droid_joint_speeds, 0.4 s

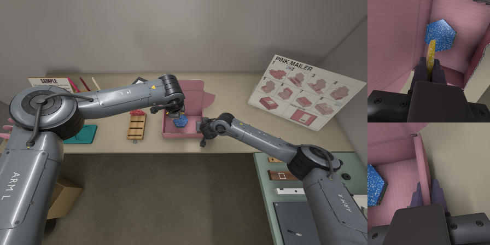R joints 60 28 -85 85 -46 -49 122, 603 -110 28, 57 1 -82, 1 -100 0, 13. L joints 95 10 -112 78 -63 -10 69, 610 42 141, 35 0 -94, -94 0 -35, 12. Torso joints 618. Base. Head 0 62. Camera 225 0 753, 47 0 -88, 0 -100 0

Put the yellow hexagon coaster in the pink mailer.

[0.00, 0.00, 0.00, 0.00, 0.00, 0.00, 0.00, 0.93, -0.04, -0.16, 0.02, -0.15, -0.01, -0.02, 0.02, 1.00, 0.000, 0.000, 0.000, 0.000, 0.00, 0.00]
